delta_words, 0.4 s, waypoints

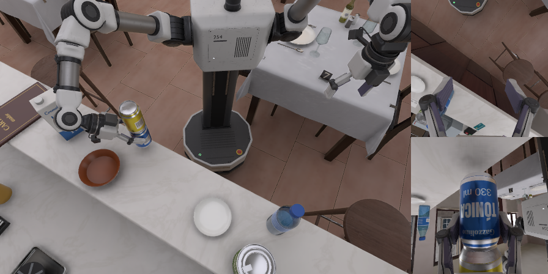R -216 710 419, 80 57 15, -19 0 98, 60. L 385 515 427, -3 100 2, 99 3 12, 87. Camera 818, 1 87 49, 100 -1 0

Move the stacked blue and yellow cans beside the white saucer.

R right 60 near 52 cw 6 close 10 L left 116 down 87 near 41 tipaway 12 ccw 20 tipleft 15
